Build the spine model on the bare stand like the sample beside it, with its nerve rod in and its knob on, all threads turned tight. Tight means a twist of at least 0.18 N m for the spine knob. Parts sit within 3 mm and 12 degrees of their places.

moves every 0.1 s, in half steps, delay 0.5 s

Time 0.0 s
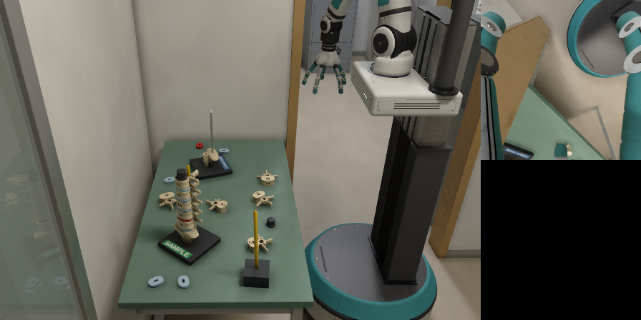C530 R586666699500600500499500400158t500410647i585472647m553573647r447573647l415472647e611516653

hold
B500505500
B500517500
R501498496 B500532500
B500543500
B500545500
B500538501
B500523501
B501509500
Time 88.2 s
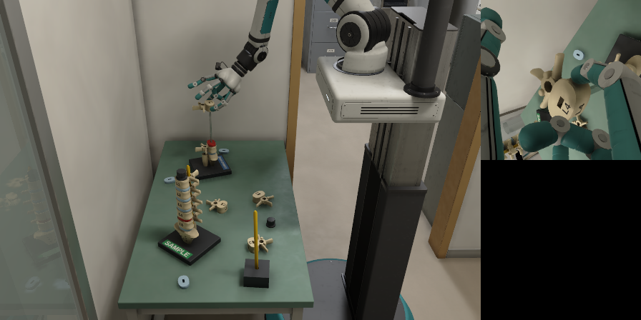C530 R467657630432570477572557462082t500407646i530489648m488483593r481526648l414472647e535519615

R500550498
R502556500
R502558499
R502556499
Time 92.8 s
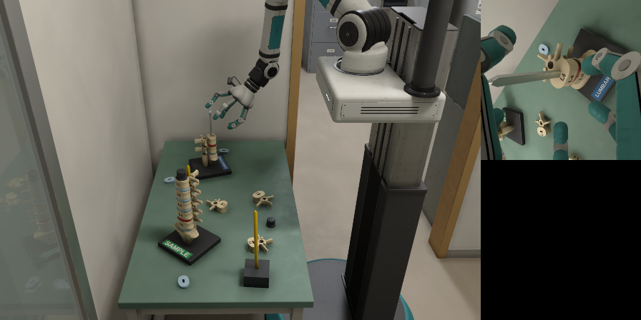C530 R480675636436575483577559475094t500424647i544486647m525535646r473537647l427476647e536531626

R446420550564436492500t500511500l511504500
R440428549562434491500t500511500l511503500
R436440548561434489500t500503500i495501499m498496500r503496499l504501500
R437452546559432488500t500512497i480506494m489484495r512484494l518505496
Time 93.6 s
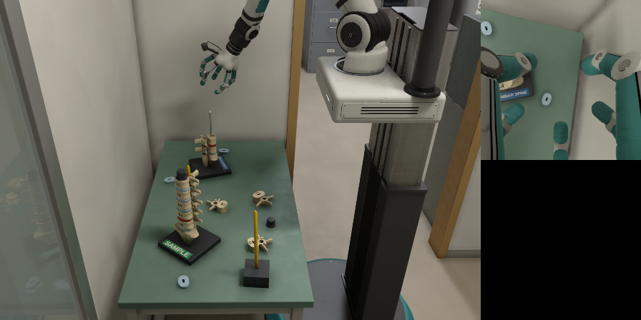C530 R469645654448584513560525576078t500449647i544486647m526536646r473536647l451484647e541507605

R459526531550430476500i503499501
R464534526550430476500
R470544519546428475500
R478552513542426472500
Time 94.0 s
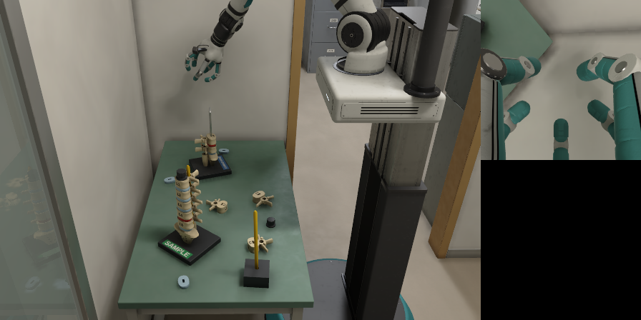C530 R454638665448582523506476597070t500454646i539487646m524533646r476533646l457486646e537509605

R486558507541424469500
R496564501537424470500
R508570494533422469500
R521572489529422468500
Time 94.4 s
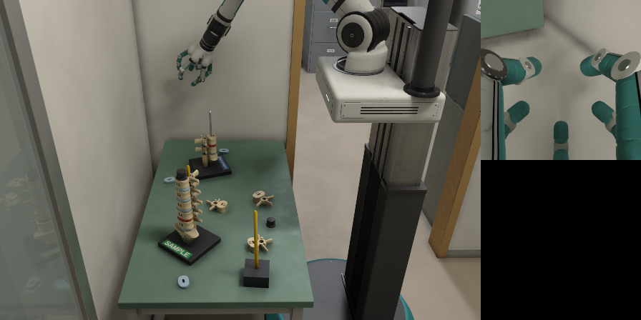C530 R444646671451583527451448570073t500455646i543486647m526537646r474536646l457486646e529518609

R536574482524420465500
R550576476518420463500
R565574473511420464500
R575570472508422463500
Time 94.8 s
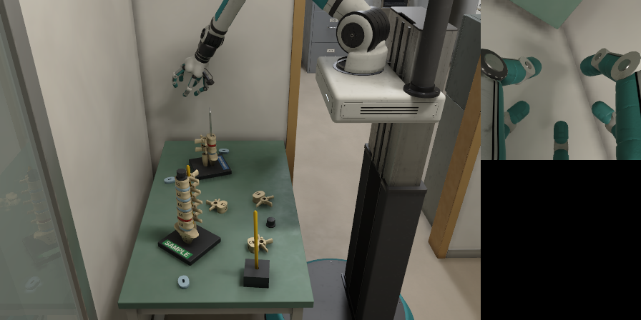C530 R442660673456586524413452513073t500455646i543486647m526537646r474536646l457486646e523529613

R579564473503428464500
R579558475500436467500
R571548481499446473500
R562542483496458476500
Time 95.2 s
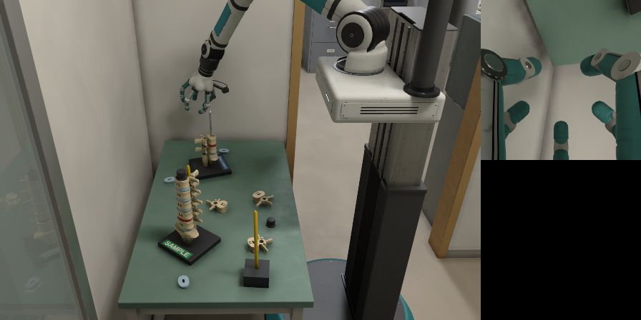C530 R451677668468594514415478452073t500455646i543486647m526537646r474536646l457486646e520538617

R549538488496470483500
R534534490497480489500
R518520494500490494500
R507504498500498498500
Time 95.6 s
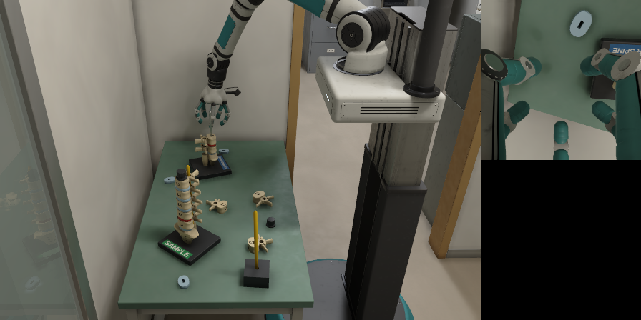C530 R468691663489599504448497414073t500455646i543486647m526537646r474536646l457486646e519545620

hold
hold
R500514498500492500500t500501500i498501500m500499500r501499500
R500534498500484500500t500504500i495502500m498496500r503496500l504502500
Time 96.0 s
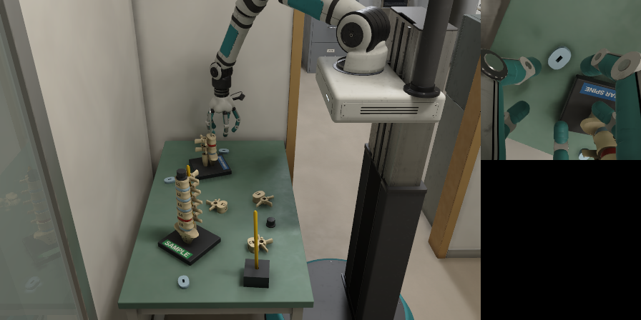C530 R477699660500600500467500405073t500455646i543486647m526537646r474536646l457486646e519551622

R503550497500480500500
R502558499500478502500t500504500i495501500m497496500r503496500
R502560499501484502500t500504500i496501500m497496500r502496500l504501500
R502558499502490500500t500504500
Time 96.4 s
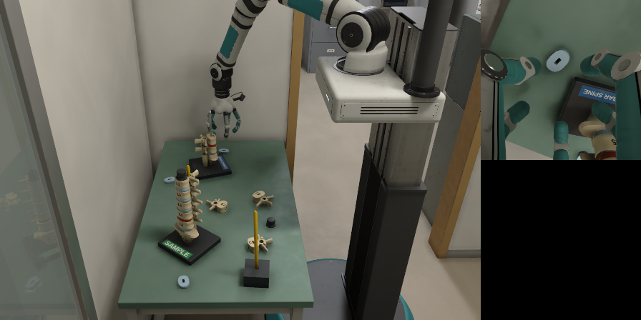C530 R477700661500600500468500405073t500455646i543486647m526537646r474536646l457486646e519552622

R500548498t500501500i497501500l502500500
R500538498t500504499i492503498m496495498r504494498l506502499
R502526499t500501500i499500500m499499500r501500500l501501500
R502518499t500502500i497501499m498497499r502498499l503501500
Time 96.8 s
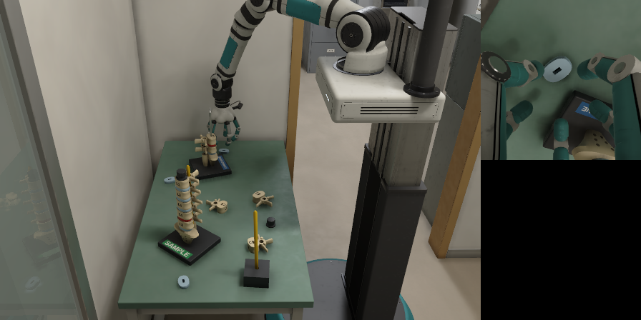C530 R478710660500600499481500402065t500459646i538488647m524533646r477532646l461487646e517561623

R500510498t500499501i504499501m501502501r498503501l499500501
R500508498
hold
hold
